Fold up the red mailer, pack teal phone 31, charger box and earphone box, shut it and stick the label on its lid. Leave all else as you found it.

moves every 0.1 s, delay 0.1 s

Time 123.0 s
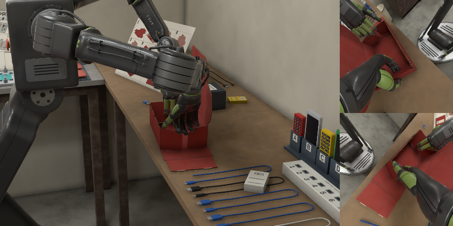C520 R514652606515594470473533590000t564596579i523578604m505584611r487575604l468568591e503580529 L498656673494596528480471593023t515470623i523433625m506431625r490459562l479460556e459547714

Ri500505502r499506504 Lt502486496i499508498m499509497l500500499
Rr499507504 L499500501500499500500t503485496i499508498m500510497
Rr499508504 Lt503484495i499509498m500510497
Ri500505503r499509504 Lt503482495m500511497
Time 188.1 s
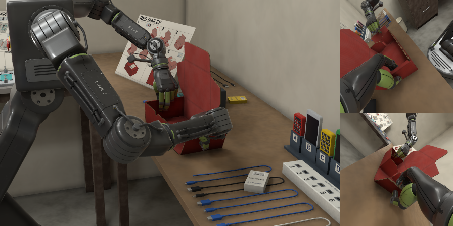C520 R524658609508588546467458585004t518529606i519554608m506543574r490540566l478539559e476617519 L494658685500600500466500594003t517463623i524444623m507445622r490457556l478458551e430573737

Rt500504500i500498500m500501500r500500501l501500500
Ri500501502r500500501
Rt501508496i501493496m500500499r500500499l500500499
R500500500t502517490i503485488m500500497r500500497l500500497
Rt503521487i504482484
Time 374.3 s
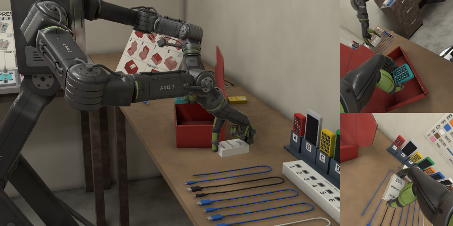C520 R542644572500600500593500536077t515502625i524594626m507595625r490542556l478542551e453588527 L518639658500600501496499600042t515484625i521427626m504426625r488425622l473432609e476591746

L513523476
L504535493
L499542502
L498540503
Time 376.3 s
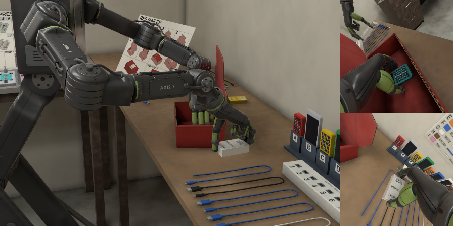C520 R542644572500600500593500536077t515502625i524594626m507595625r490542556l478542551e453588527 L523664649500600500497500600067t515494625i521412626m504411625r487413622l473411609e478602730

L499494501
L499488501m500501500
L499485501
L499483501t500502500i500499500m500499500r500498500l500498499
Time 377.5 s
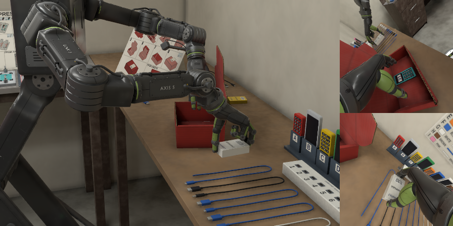C520 R542644572500600500593500536077t515502625i524594626m507595625r490542556l478542551e453588527 L520641658501600501489500599096t515510624i521399626m504396625r487398622l473402606e478591742

R488497510500501500500 L488502553499486501500
R478496518500502500500 L492502553500485501500
R471491524500504500500 L498501553500484500500e468489532
R469486527500505500500 L503501553500483500500
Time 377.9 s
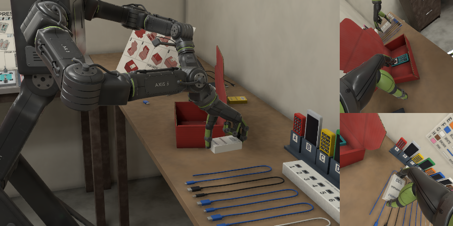C520 R536643577500600500594500533077t515502625i524594626m507595625r490542556l478542551e451588526 L516641681500600500468500595096t515511623i521395624m504395625r487394622l472396603e464590760

R473485530500504500500 L508501549500482500500
R478488533500504500500 L513501543501481500500
R482491539500504501500 L518500537501481500500
R485494545500504501500 L522499531500482500500
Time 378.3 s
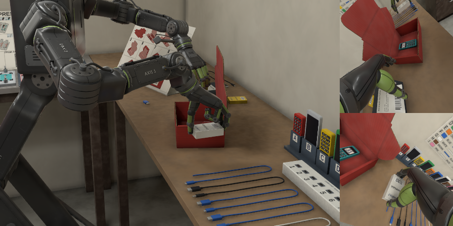C520 R527638589501600500596499528077t515502625i524594626m507595625r490542556l478542551e450588526 L519642699501600500446500584096t515511623i521395624m504395625r487394622l472396603e452585770

R489497549500504500500e529516524 L524498524500482500500
R491500551500504500500e532517530 L525497518500482500500
R494502552499504500500 L526496511500482500500
R495504552500503500500 L526496505501481500500
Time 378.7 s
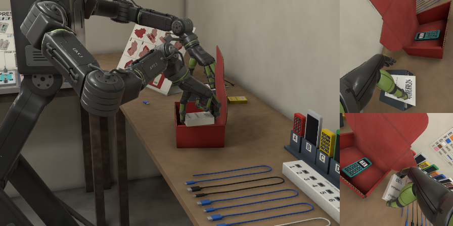C520 R521637612500600500598500521077t515502625i524594626m507595625r490542556l478542551e461594535 L531641711500600499423500564096t515511623i521395624m504395625r487394622l472396603e451585770

R496506551500503500500 L524496498501481500500
R497507551500504500500 L522494491500482499500
R499507552500504500500e525513549 L517493485500482499500e519501486
R500507552500504500500 L512493481501482499500
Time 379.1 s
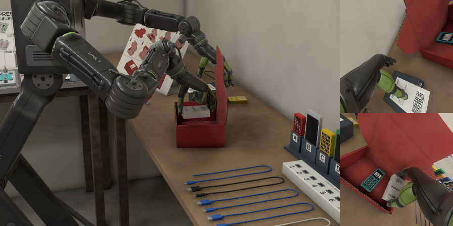C520 R520640635500600500599500515077t515502625i524594626m507595625r490542556l478542551e473603554 L542640709500600499409500540096t515511623i521395624m504395625r487394622l472396603e458586766

R501506551500504500500 L506492477501482499500
R501506550500504499500t504545492i498475499r500501500 L499493474500482500500
R502502545500504499500 L494494478500482500500
R503499538500505500500e509498543 L491496486500483500500
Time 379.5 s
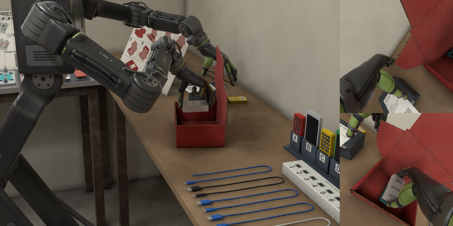C520 R521644657500600500600500509077t516502625i524594626m507594625r490543556l478542551e481608577 L544638700500600500401500515096t515511623i521395624m504395625r487394622l472396603e465588760

R505492525500506500500 L498499504500486500500
R506487513500505499500 L509503522500490500500
R504490504501503499500 L521506534500493500500
R501496500 L529507539500496500500
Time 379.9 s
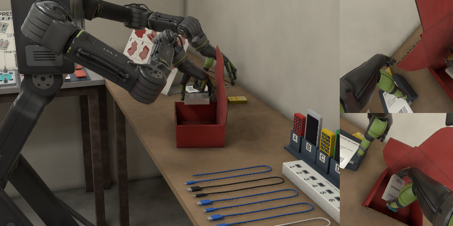C520 R524640667500600500600500502077t516502625i524594626m507594625r490543556l478542551e484606591 L545638705500600500400500496096t515511623i521395624m504395625r487394622l472396603e466589758

Rt502545493i498476500 L533507540501498500500
L535507539501499499500e508496494
L536506538500499499500
L533505535
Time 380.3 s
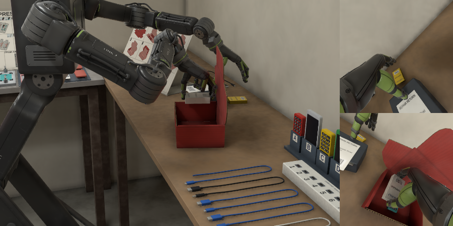C520 R524640667500600500600500501077t516502625i523594626m506594625r490543556l478542551e484606591 L560642722500600500400500492096t515511623i521395624m504395625r487394622l472396603e468588757

L521502521
L506500506
Rt501545493
hold
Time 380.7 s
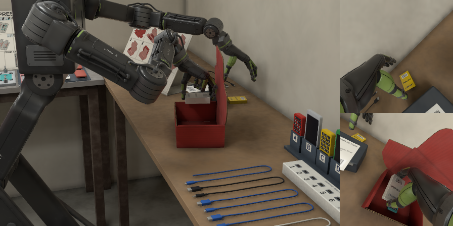C520 R524640667500600500600500501077t516502625i523594626m506594625r490543556l478542551e484606591 L568644730500600499400500492096t515511623i521395624m504395625r487394622l472396603e471588753

hold
hold
R500499499 L500499498
hold
L499498498
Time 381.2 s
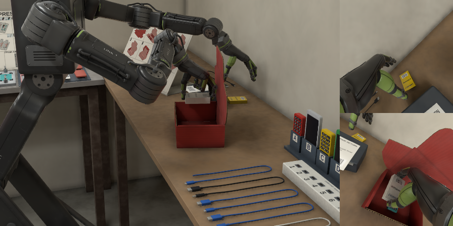C520 R524640666500600500600500501077t516502625i523594626m506594625r490543556l478542551e484606591 L568644730500600500400500492096t515511623i521395624m504395625r487394622l472396603e471588753

hold
hold
R499517499 L498513499t500499501i500502501m500501500r500502500l500501501
R500536499 L498527499t500497501i500501500m501500500r500503500l500502501
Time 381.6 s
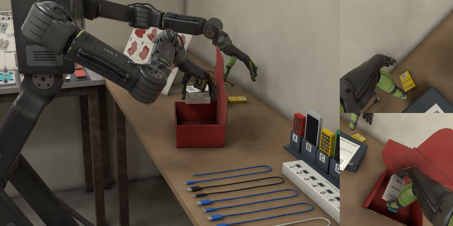C520 R524640666500600500600500501077t516502625i523594626m506594625r490543556l478542551e484606591 L568643729500600500400500492096t515511623i521395624m504395625r487394622l472396603e471588753

R499545498 L498534499t500490503i500503501m500502500
R500540499e491513501 L499530500t500498501m500503500r500502500
R499528499e494508502 L498524499t500495501i500505501m500502500
R499515499e497504502 L498518499t500502499i500503500m500503500r500502500l500499500
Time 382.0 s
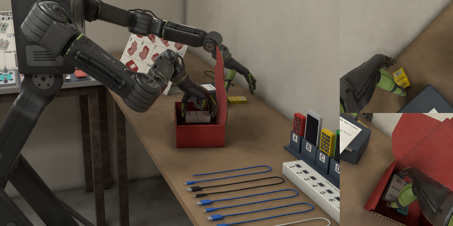C520 R525657666500600500600500501077t516502625i523594626m506594625r490543556l478542551e480612591 L568656730500600500400500492093t515505625i521397625m504397625r487397622l472398604e471594750

R498509499 L499514499t500491501i500504501m500503500l501502501
R498508499t501545493i499476500 L499514499t500502499i500499499m500502500l501500500
R499504499 L499508499l500502501
L499501499i500498499
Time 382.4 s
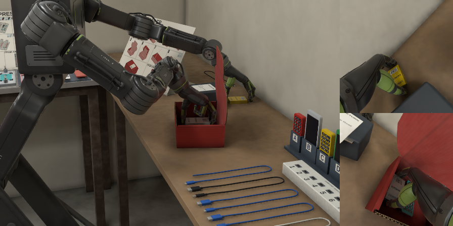C520 R524663666500600500600500501077t515502625i524594626m506594625r490543556l478542551e478614591 L568665730500600500400500492086t515502625i521402626m504400625r487399622l473400605e471597748

R500499499500501500500
Rt500534497i499482501m500482499 Lt500494500i500507500m500506500r500505500l500502501
Rt500512501i500494501m500494500 Lt500487500i500513500m500512500r500511500l500503502
R499500499t500499500i500501500m500501500 Lt500488500i500513500m500512500r500511500l501506503
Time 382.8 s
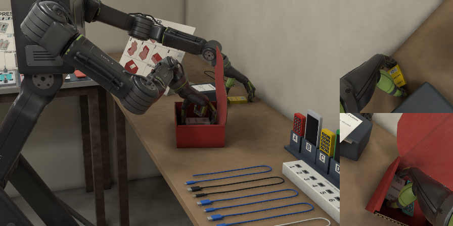C520 R524663666500600500600500500077t515502625i524594626m507594625r490543556l478542551e478614591 L568665730500600500400500492088t515504624i521402625m504401625r488400622l472401605e471597747

Rt501497500i500503500m500503500 Lt500495500i500505500m500510500r500510500l501509504
Rt501497500i500505500m500505500 Lm500505500r500504500l500506502
Rt501494500i500506500m500506500r500498503l501498502 Lt500491500i500505500m500501500r500506500l500508501
Rr500497504l500499503 Lt501471497i499514500m500504500r500504500
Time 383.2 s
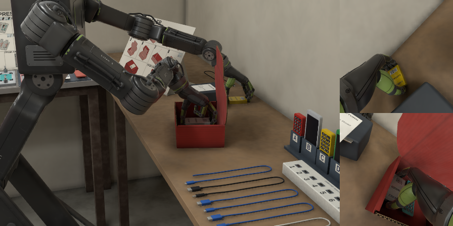C520 R524664666500600500600500500087t515497625i524599626m507599625r490543556l478542551e478614591 L568665730501600500400500492068t515496624i521412625m504412625r488413622l473412609e471597747

Ri500501500m499501500r500498507l501498506 Lt503456491i499522498m500509499r500505499
Rl500499503 Lt503454489i499524497m500511499r500506499
Rr500500504l501498503 Lt502460491m500512499l500502500
Rr500500502l500499503 Lt501468494i500520498m500510499r501506500
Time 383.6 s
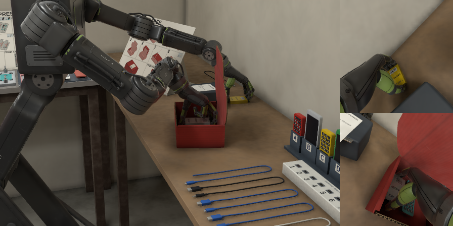C520 R524664666500600500600500500094t515492624i524602626m506601625r490540563l479540556e478614591 L567665730500600500400500492063t516490625i520413625m504412625r487413621l473415609e471597748

Rr500500502 Lt500476496i500516499m500507499r501503500
Ri499499500 Lt499483498i500512500m500505500
Ri499499499r500500501 Lt498487499i500509500m500503500r500502500
R499498499 L499498499t498490500i500507500m500502500r500501500
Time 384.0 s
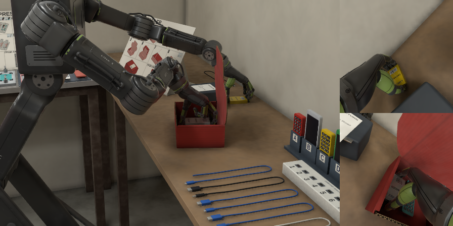C520 R524664666500600500600500500094t515492624i524601626m506601625r490540566l478539559e478614591 L568665730500600500400500492064t516492624i521413625m504413625r488413622l473417609e471597748

R499493499i500501500 L499492499t498492500i501506500m500501500
R499488499 L499484499t499490500i500507500m500502500
R499485499 L499470499t501482499i500510500m500504500r500503500
R499483499m500501500 L499459499t502472496i500515499m500507499r500504500e501481510
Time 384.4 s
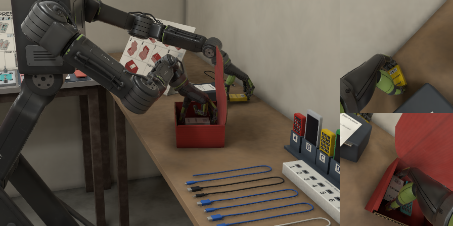C520 R524661666500600500600500500094t515492624i523602625m506601625r490540566l478539559e479614591 L568662730500600500400500492066t514494624i521413625m504413625r487413622l473417609e471596749

R499472499 L499454499t503466494i500518498m500508499r500505500
R499460499t500499500i500501500 L499457499t502468495
R500455499e513482502 L499473499t501473496i499516499m500507499
R498456498t500496499i500504499m500505500e512482501 L499489499t500479498i500513500m500505500r500503500
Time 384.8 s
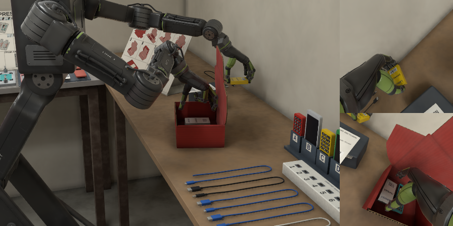C520 R524648666500600501600500500095t515492624i523602625m506602625r490540566l478539559e481610591 L568643730501600500400501492063t515492624i521413625m504413625r487413622l473417609e471588753

R493464489503502499500e506490491 Lt500485499i500510500m501504500r500502500
R488473478506504497500e499498478 Lt500489499i500508500m501503500
R487476466508506496500e494502466 Lt500490500i500507500m500503500
R488473458509507496500e491501461 Lt500487500i500508500
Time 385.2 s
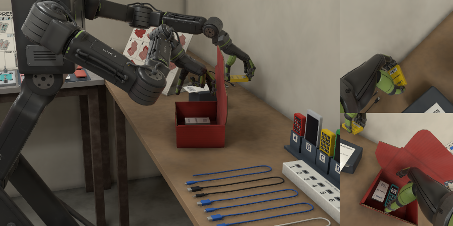C520 R521633661503600506600497496096t515488623i523605624m506607625r490540566l478539559e484606586 L568643730500600500400500492065t515493624i521413625m504413625r487413622l473417609e471588754

R492473454509508497500e489499458 Lt501480499i500511500m500505500
R496475453509508497500e486498456 Lt501474497i499515499m500506499r501504500
R499477451509508496500e482497454 L499499500t502468495i499518499m500508499
R501479450509508496500e478496453 Lr500505500
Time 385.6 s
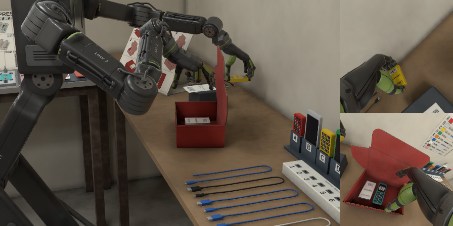C520 R519622641511598519598492484096t515488623i523606624m506607625r490540566l478539559e479605568 L567642729500600500400500492064t515492625i521413625m504413625r488413622l473417609e471587754

R504482450510508496500e473495453 Lt501471496i500517499
R506486449511509495500e467494452 Lt501474496i500516499m500507499r500504500
R509491448511510495500 Lt501477497i500514499m501506499
R511495448512510495500 Lt500480498i500512499m501505499
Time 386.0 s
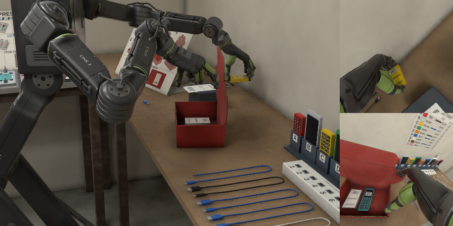C520 R522615620521592532595489470096t515488623i523606624m506607625r490540566l478539559e467603547 L567642730500600500400500492064t515492624i521413625m504413625r487413622l473417609e471588754

R514500451513510494500 Lt500483499i500510500m500504500r501503500
R516505455513510494500 Lt500485499i500509500m500503500
R518510461513511494500 Lt500486499r500502500
R521513467513511493500e475498487 Lt500481498i499512499m500505499r500503500
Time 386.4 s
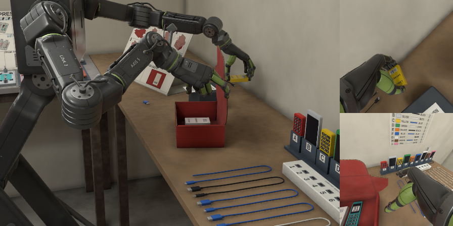C520 R529616600533583545588489454096t515488623i523606624m506607625r490540566l478539559e449600531 L567642729500600500400500492065t515493624i521413625m504413625r488413622l473417609e471588754

R524515474513511493500 Lt501478498i499513500
R526515480513511494500
R529515487513511494500
R532513494512511494500
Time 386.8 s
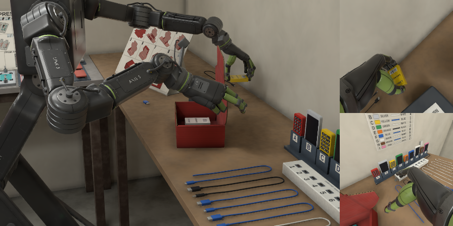C520 R539621591547571552580491441096t515488623i523606624m506607625r490540566l478539559e441602528 L567642729500600500400500492064t515492624i521413626m504413625r488413622l473417609e471588754

R536510500512511494500 Lt501477497i500514499m500506499
R536507504512510494500 Lt501476497
R523503505507506496500
Lt501477498m500505500
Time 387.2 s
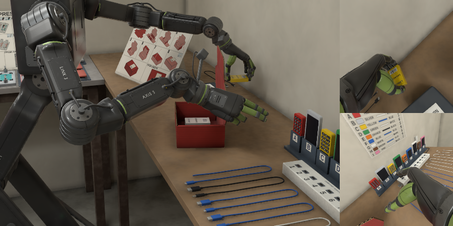C520 R555626590560557556570497428096t515488623i523606624m506607625r490540566l478539559e446613538 L567642729500600500400500492064t515492624i521413625m504413625r488413622l473417609e471588754

Lt501479498i500513499
R498498500 Lt500480498i500512499
Lt500481498
Lt500482499i500511500m500504500
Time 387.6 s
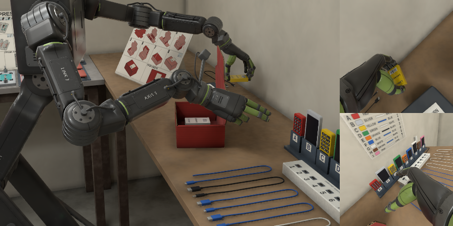C520 R557626590562555556568497427096t515488623i523606624m506607625r490540566l478539559e447615540 L567642729500600500400500492064t515492624i521413625m504413625r488413622l473417609e471588754

R500499501 Lt500483499i500510500
R500498501 L499499501
R499498501 Lt501482499
Lt501480498i499512499
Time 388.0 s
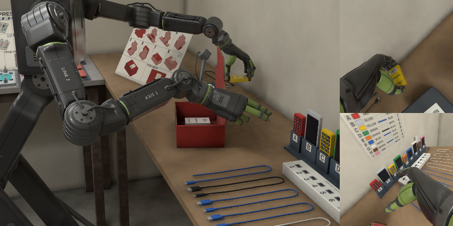C520 R557626590562555556568497427096t515488623i523606624m506607625r490540566l478539559e447615540 L567642730500600500400500492065t515493624i521413625m504413625r488413622l473417609e471588754

Lm500505499
hold
Li500511500
Lt500482499m501504500
Li500510500
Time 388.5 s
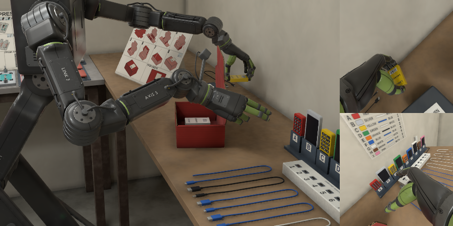C520 R557626591562555556568497427096t515488623i523606624m506607625r490540566l478539559e447615540 L567642730500600500400500492064t515493624i521413625m504413625r488413622l473417609e471588754

Li500511500
Lt500480499
Lt501479498i500512499m500505499
Lt501478498
Lt501476497i499514499m500506499
Lt501477498i499513500
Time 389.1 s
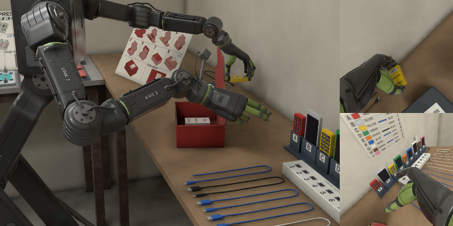C520 R557626591562555556568497427096t515488623i523606624m506607625r490540566l478539559e447615540 L567642730500600500400500492064t515492624i521413625m504413625r488413622l473417609e471588754

Lt501478498m500505500
Lt501480498i500512500
Lt501479498
Lt501477497i500513499
hold
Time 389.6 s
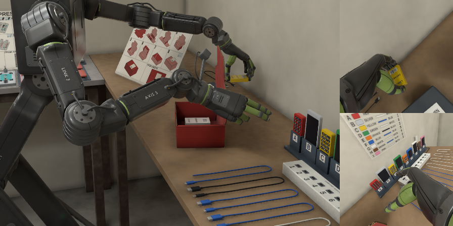C520 R557626591562555556568497427096t515488623i523606624m506607625r490540566l478539559e447615540 L567642730500600500400500492064t515492624i521413625m504413625r488413622l473417609e471588754

hold
Lt500480498
Lt500482499i500511500
Lt500484499i500510500m500504499
Lt500485499r500502500
